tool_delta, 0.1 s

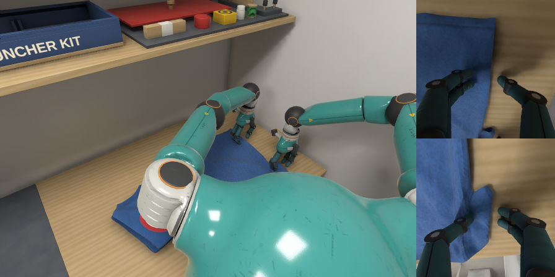R 313 719 697, 0 100 -1, 83 1 55, 42, tips 0 -30 145, 12 29 147, -12 29 147. L 177 717 856, 0 100 1, 82 -1 58, 40, tips 0 30 145, 12 -28 146, -12 -28 146. Base. Camera 738, 2 65 76, 100 -3 0

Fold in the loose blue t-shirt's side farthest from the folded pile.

R500501503499500500501t500501502i500498500m500498500 L500501500500500500498t500498500i500502500m500503500 B500500500
